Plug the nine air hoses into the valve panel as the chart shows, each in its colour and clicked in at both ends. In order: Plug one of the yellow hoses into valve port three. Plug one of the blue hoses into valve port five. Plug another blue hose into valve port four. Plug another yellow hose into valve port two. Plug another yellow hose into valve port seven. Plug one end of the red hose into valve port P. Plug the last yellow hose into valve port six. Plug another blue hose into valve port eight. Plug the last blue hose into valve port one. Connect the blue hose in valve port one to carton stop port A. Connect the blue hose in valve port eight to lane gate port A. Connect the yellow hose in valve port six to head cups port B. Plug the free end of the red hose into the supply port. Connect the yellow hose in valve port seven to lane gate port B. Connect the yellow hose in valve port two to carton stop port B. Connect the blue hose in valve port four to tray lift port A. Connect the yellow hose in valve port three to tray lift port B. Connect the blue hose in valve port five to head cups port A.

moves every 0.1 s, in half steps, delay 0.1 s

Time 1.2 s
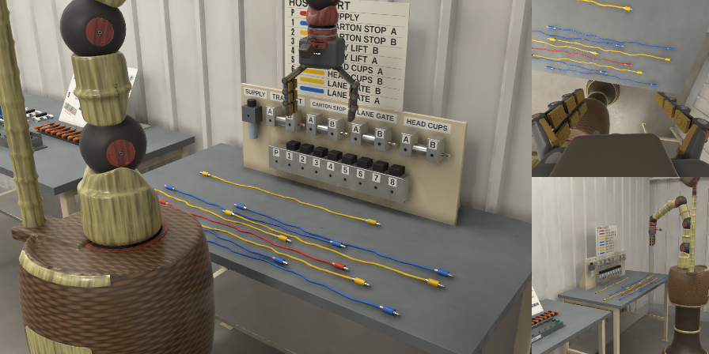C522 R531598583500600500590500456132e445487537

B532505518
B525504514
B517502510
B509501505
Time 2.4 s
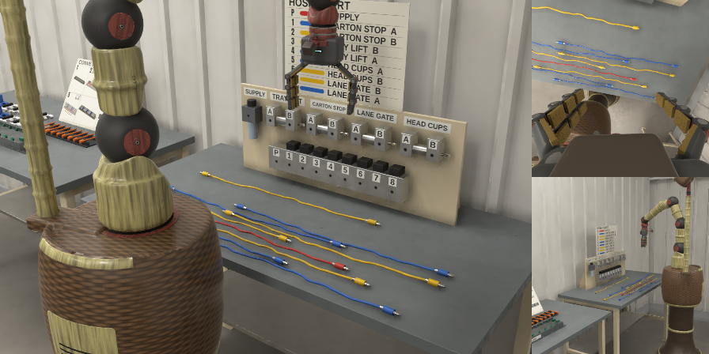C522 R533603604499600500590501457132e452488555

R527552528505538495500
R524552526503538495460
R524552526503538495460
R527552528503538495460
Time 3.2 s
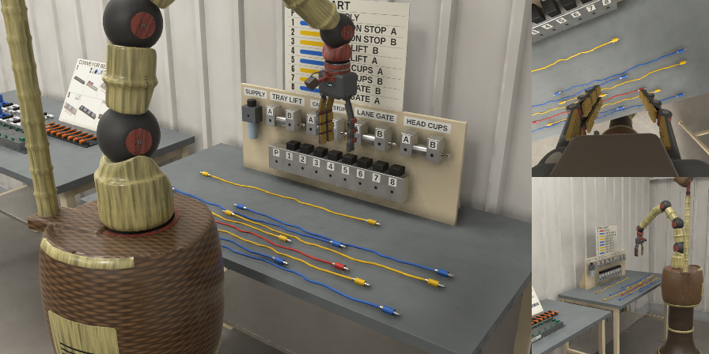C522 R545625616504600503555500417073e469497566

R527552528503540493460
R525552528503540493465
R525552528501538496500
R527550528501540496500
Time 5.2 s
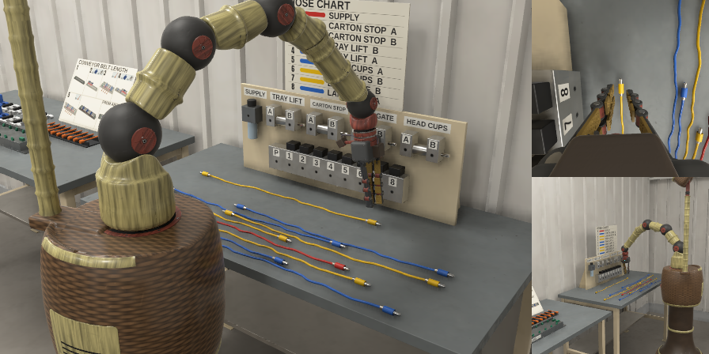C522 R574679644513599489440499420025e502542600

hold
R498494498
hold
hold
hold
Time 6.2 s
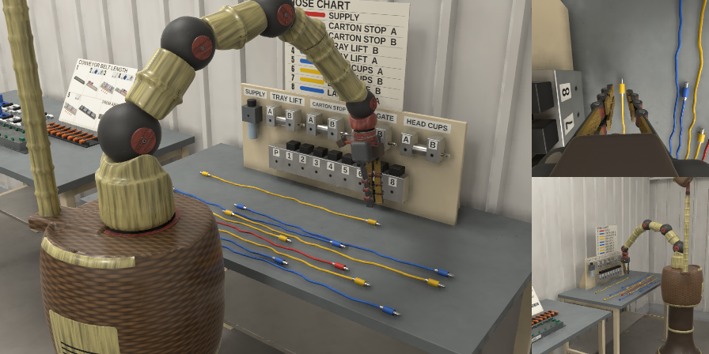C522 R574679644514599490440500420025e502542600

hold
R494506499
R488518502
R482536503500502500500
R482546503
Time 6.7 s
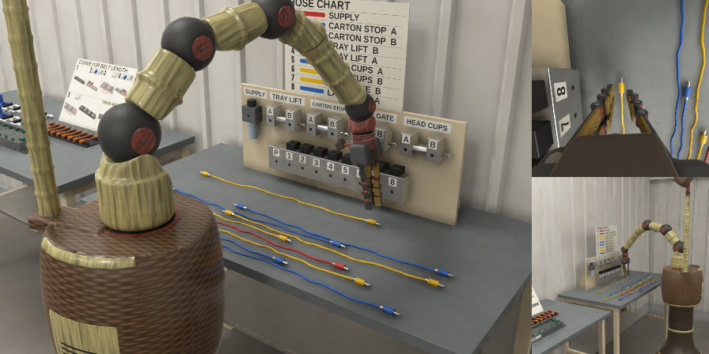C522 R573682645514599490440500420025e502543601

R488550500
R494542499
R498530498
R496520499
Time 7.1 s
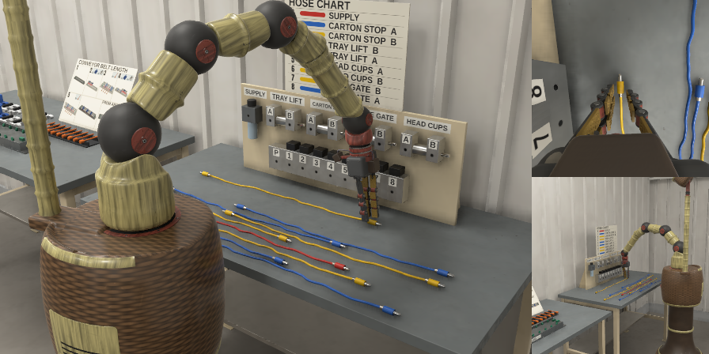C522 R571691645513599489440499420025e504549603

R498508500
R496502499
R495502497500502500500
R496502499500502500475
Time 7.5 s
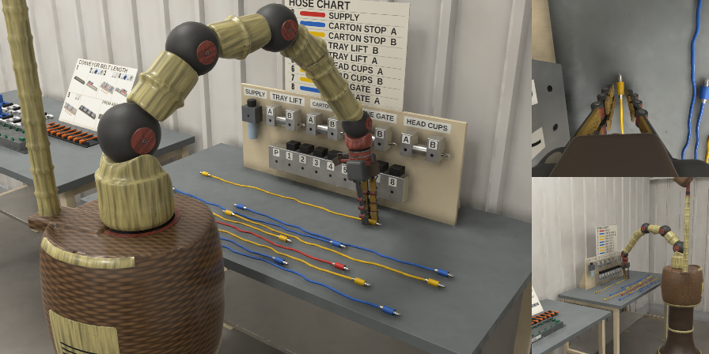C522 R571693645514599490440500420024e505551604

R496502499
hold
hold
hold
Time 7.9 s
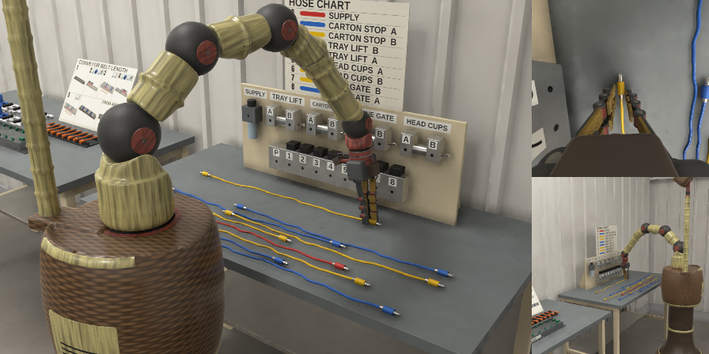C522 R571693645514599490439501421016e505551604

hold
hold
hold
R493496497
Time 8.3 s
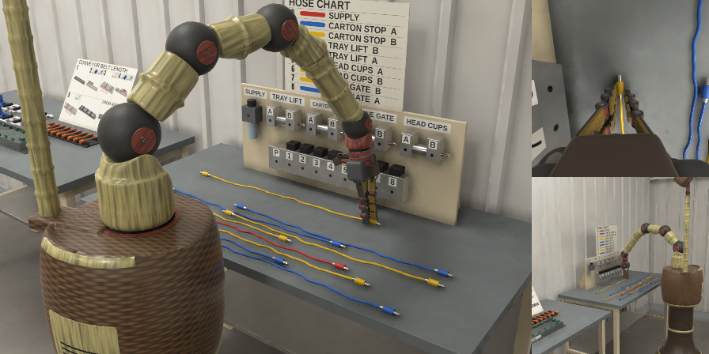C522 R571693645514599490439501421014e505551604

R489480498
R484460501498496500500
R471448509500484500500
R454454515500472500500
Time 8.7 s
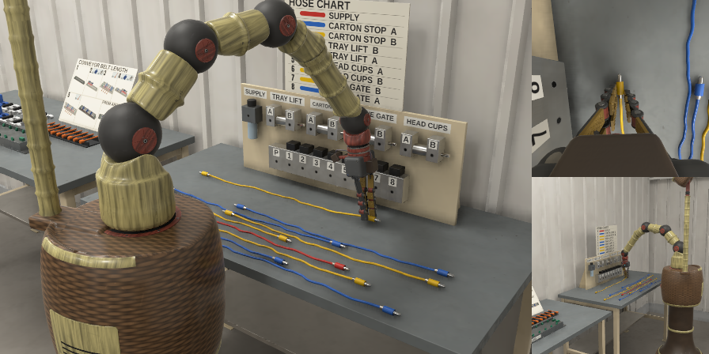C522 R570689645514598490441500420014e503548603

R442470519500464500500
R442480519498460500500
R442488519498460500500
R444488519500460500500
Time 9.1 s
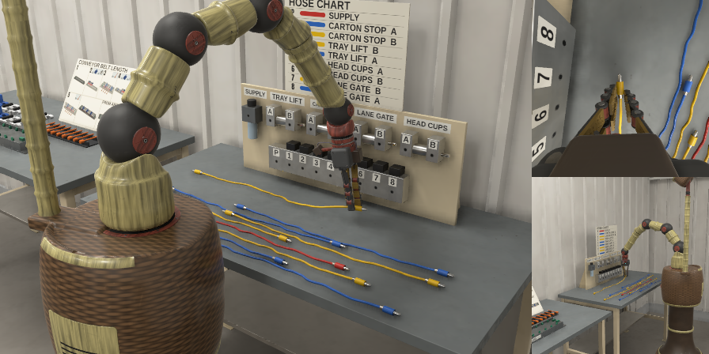C522 R559684649517598493463500407014e496540604

R440490520500460502500
R442486519500460502500
R441488522500462500500
R443488521500462500500
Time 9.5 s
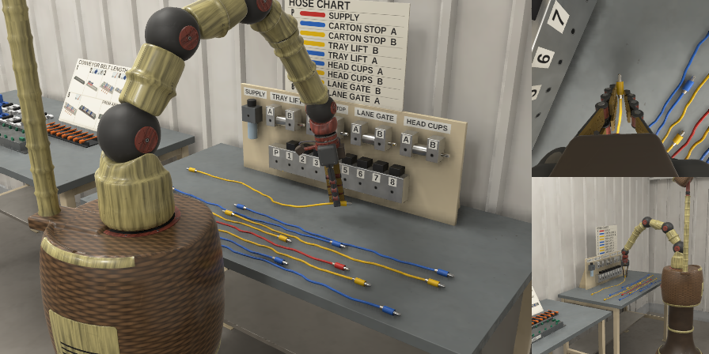C522 R548682654518598498490500401014e490535605

R441490522500460500500
R443488521500460502500
R443488521500460502500
R445488523500460502500
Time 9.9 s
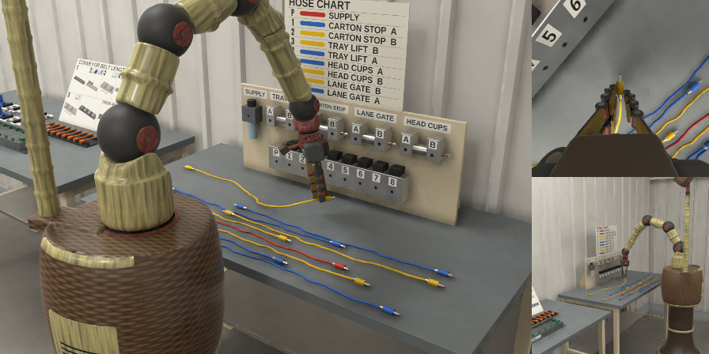C522 R536681658518598503517499401014e483531605

R445488525500462500500
R446488529502462500500
R446488531500460500500
R451490534500460502500
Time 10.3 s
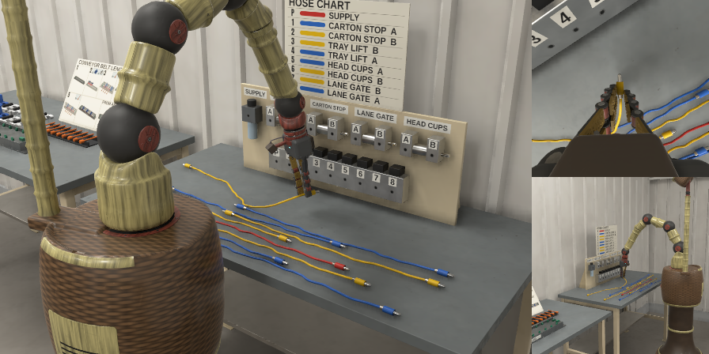C522 R526679663517598507543500410014e478527607

R464488542500460502500
R477490548500460502500
R496490553502460500500
R513490555502462500500
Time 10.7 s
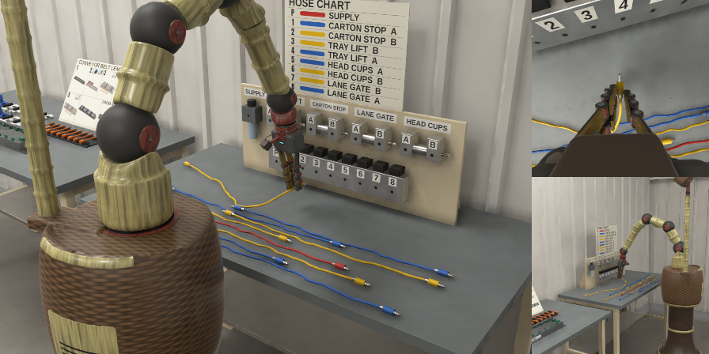C522 R519677673514598511566499425014e475527609

R534488559502472500500
R544488560500482500500
R540490550
R528494534502496500500
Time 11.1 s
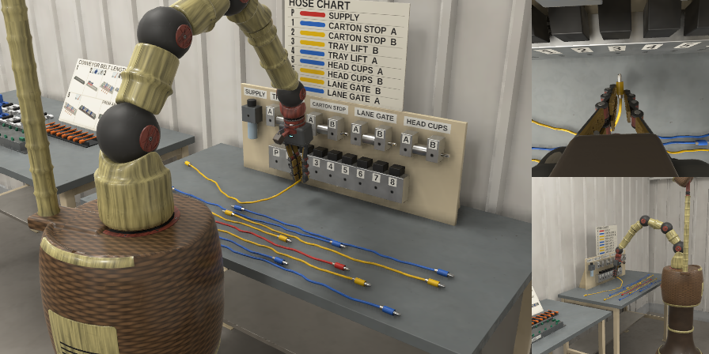C522 R526676685511598513579499438014e477531613

R515496516
R505494503
hold
hold
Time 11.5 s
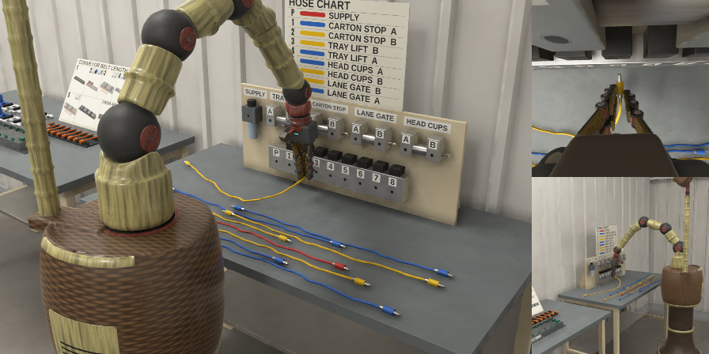C522 R529676688511598515579500439014e479534615

hold
R505498507
R510496515502500500500
R513496518
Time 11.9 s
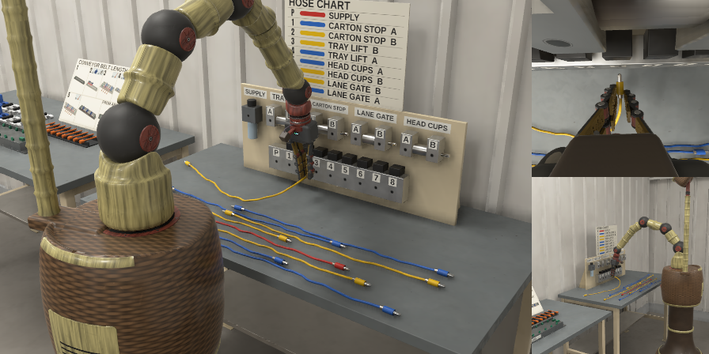C522 R529676689511598515579500439014e479534615

R511496517
R510496513
R512492514
R515490518
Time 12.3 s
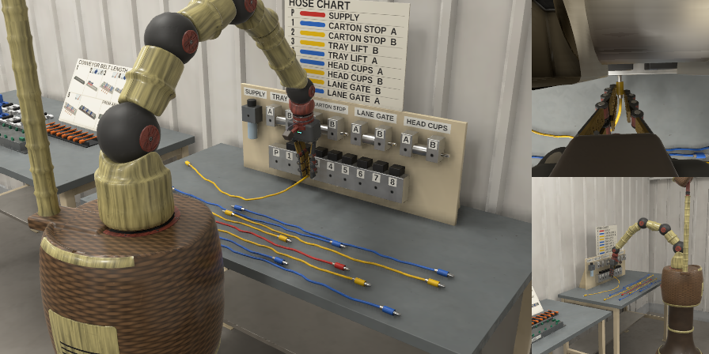C522 R531676692510598514579500439014e481537617

R515490518
R515490518
R518490521
R520490521
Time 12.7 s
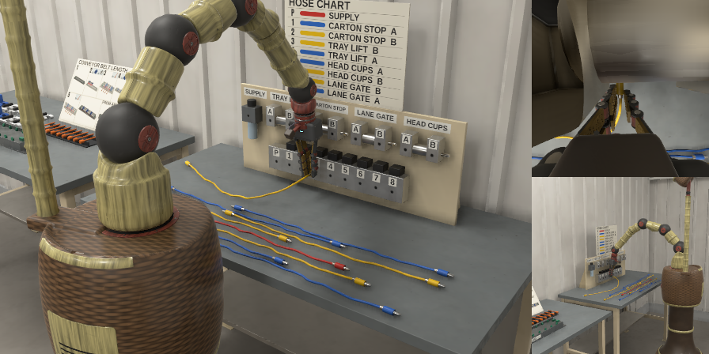C522 R532676693510599513579500439014e482539618

R517490518
R507490507
R499492496
R497492494
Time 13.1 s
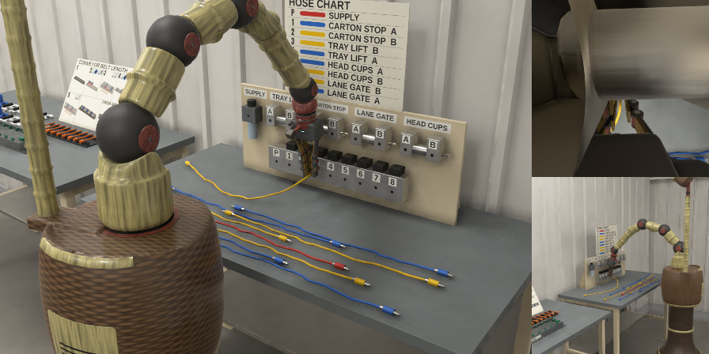C522 R533676695510598514579500439014e482540619

hold
hold
R499490496500500500511
hold
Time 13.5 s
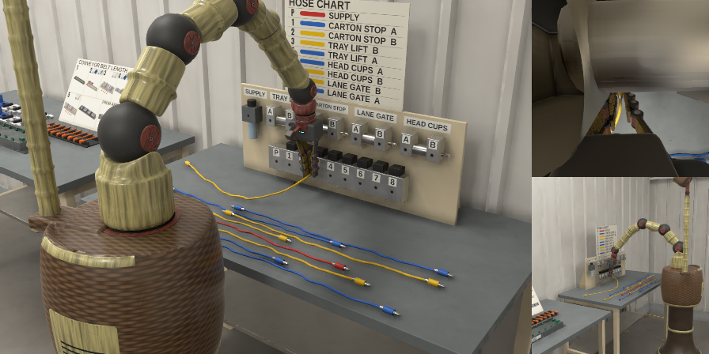C522 R533676694511598515579501439013e481538618

hold
hold
hold
hold
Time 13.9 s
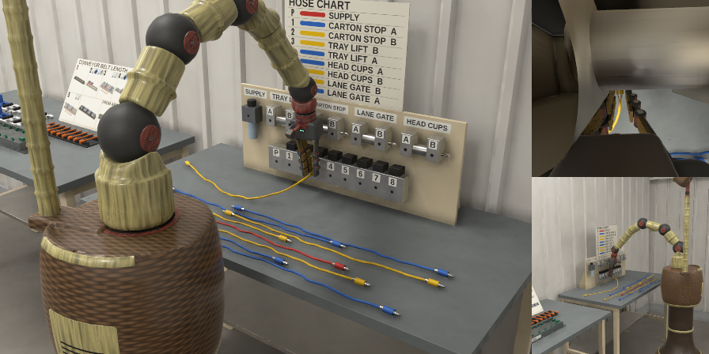C522 R533675694511598515579501439024e481538617

R497498496
R490482487
R478466473
R461458458502492498500
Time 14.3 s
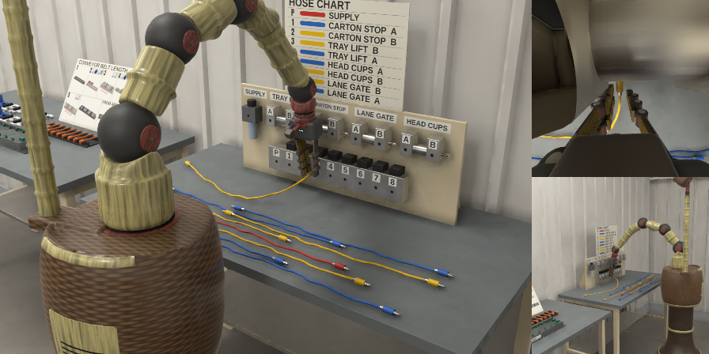C522 R532674693511598515579501439025e481537617

R445468448500482500500
R444484456498470500500
R453494471498462500500
R458502480498458502500
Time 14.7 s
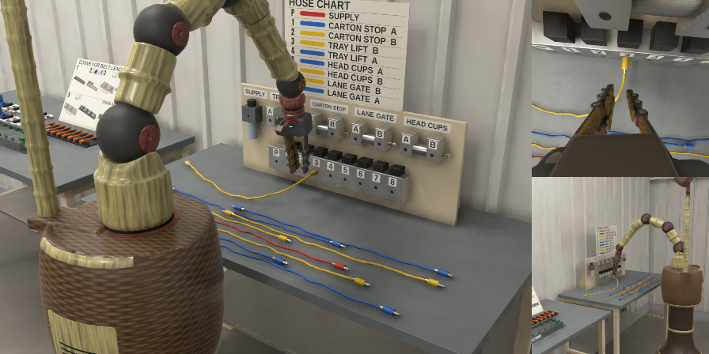C522 R522669684510598517587500451025e476527611

R459500484498458502500
R455502483498460502500
R455502483500460500500
R455504483500458500500
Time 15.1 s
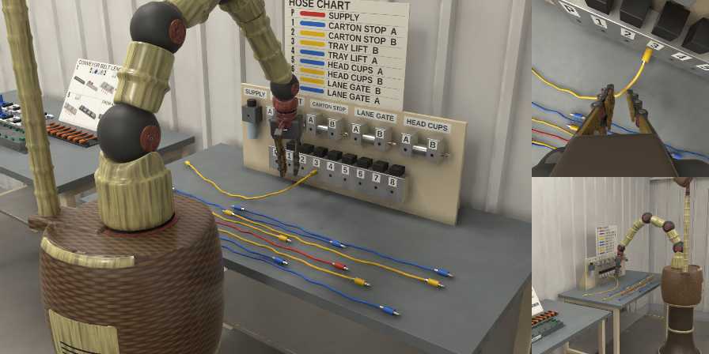C522 R514670681504598518597500478025e473524609

R455504485500458500500
R455506487498458500500
R456506489498460500500
R456504489500460502500
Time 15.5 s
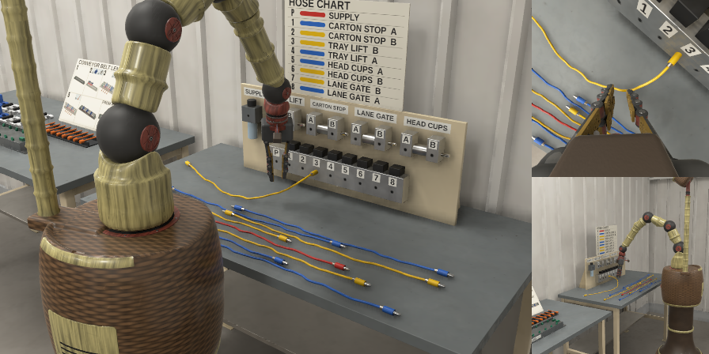C522 R505671679499598518600499507025e471523608

R455506487500458502500
R455506485500458500500
R455506487500458500500
R453504487500460500500
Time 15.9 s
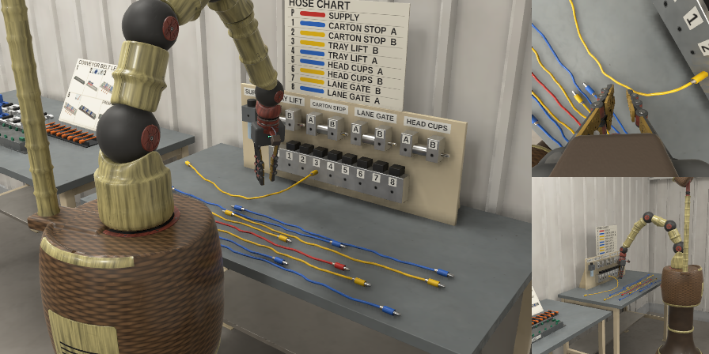C522 R496673676494598517594500535025e468523608

R456504489500460500500
R456506489498458500500
R457508487498458500500
R460508488500462500500
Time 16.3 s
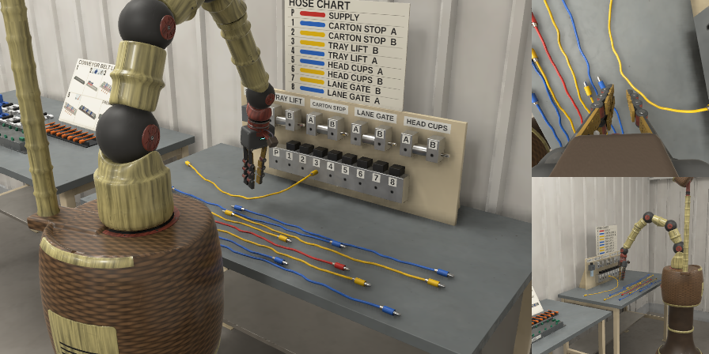C522 R487675674490599514580500560025e465523608

R462510488500466502500
R464512490500476502500
R470514491500488500500
R481510495500496500500
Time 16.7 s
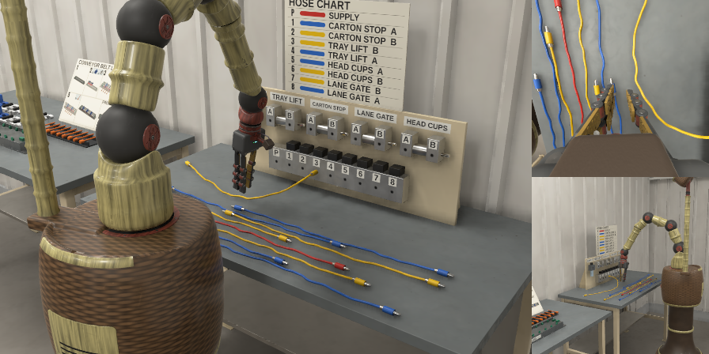C522 R480678673487598511566500575025e463524609

hold
hold
hold
hold
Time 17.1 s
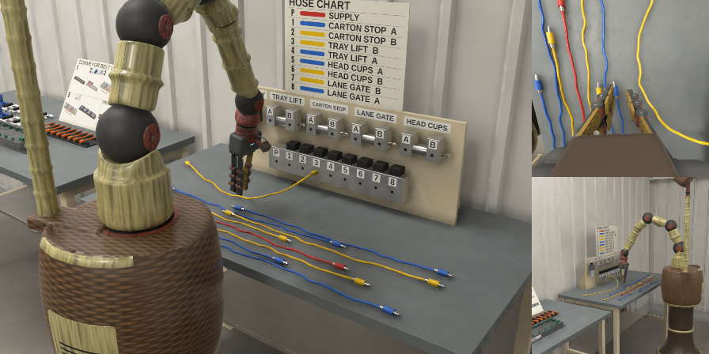C522 R478679672487599511565500576025e462525610

R501496496
hold
R503496493
hold
hold
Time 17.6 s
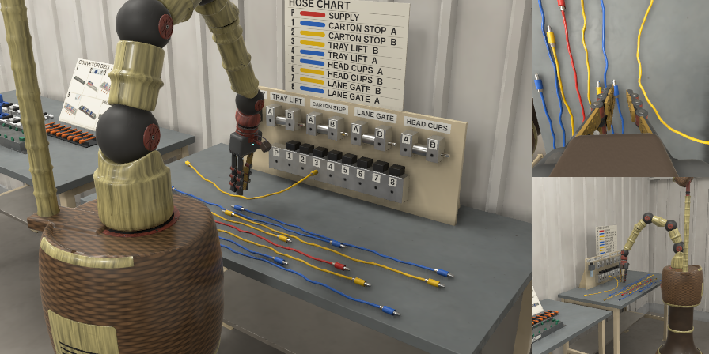C522 R479679672487599511565500576025e462524610

hold
R501508492497496496500
R502520486493490491500
R503536479487484484500
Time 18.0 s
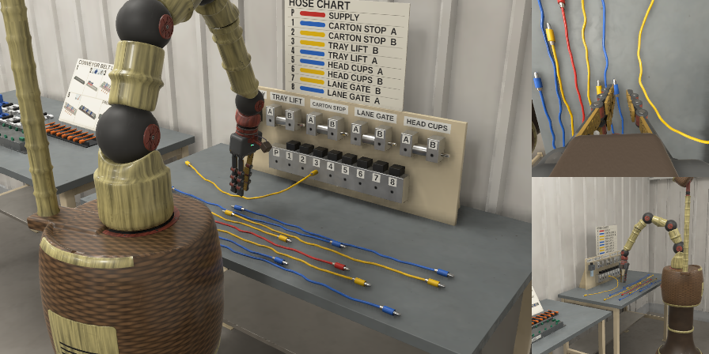C522 R479680671488599510564500577025e462525610

R503542481485482480500
R502546486489486483500
R501540496494492489500
R504524501
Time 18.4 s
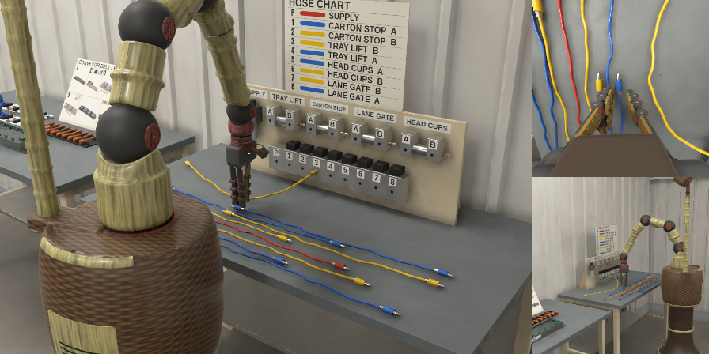C522 R479689668499600501556500583025e460530616

R509508507
R509500505505500505500
R506502499508500511500
R503506493511500517500
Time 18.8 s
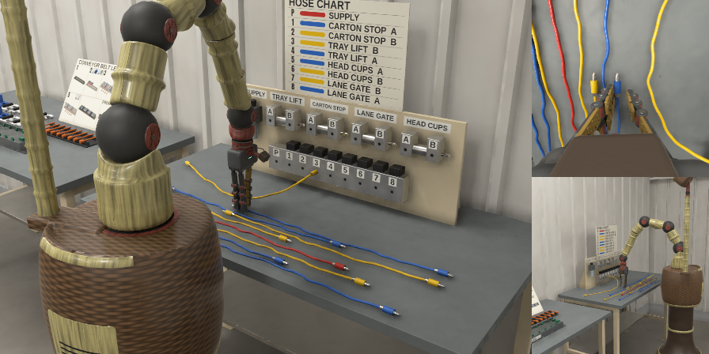C522 R480692670498600501555500584025e461533618

R503504493511500517500
R503504493510500515500
R503502495508500511500
R502500498505500507500
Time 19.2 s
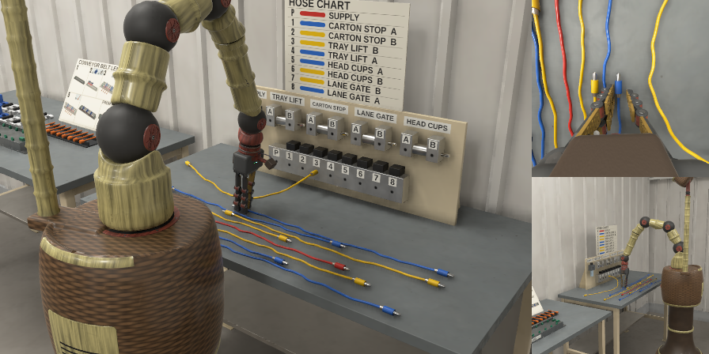C522 R481693669488599508555500584025e466534616

hold
hold
hold
R500500498502500500475
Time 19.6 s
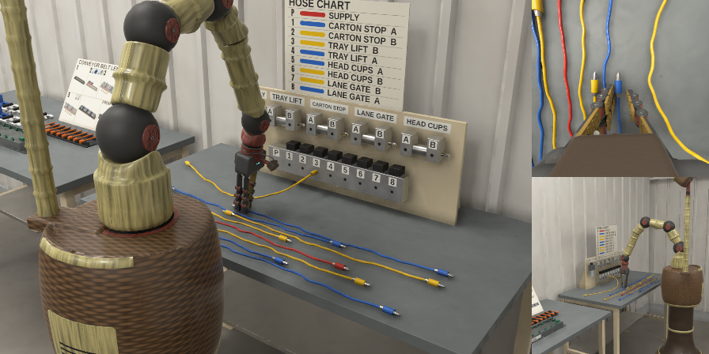C522 R481693669485599509555500584025e467535615

hold
hold
R500500498500500500500
hold
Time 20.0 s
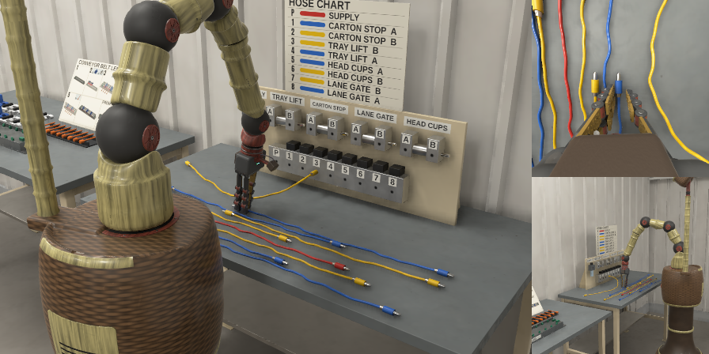C522 R481693669485598510555500583019e467535615

hold
hold
hold
R501488496
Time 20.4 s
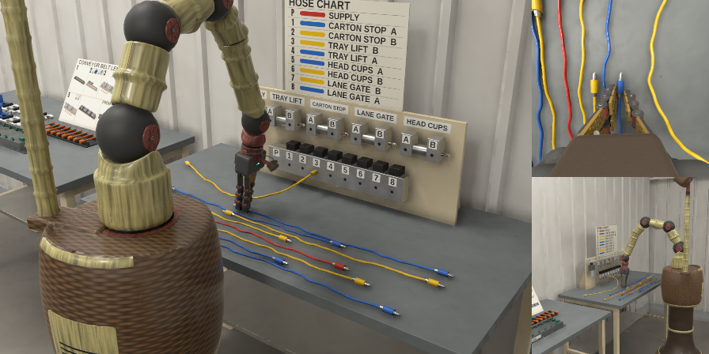C522 R481693669485598509555500584014e467535615

R505466495
R513444494500510500500
R521432491500524500500
R532442485500536500500
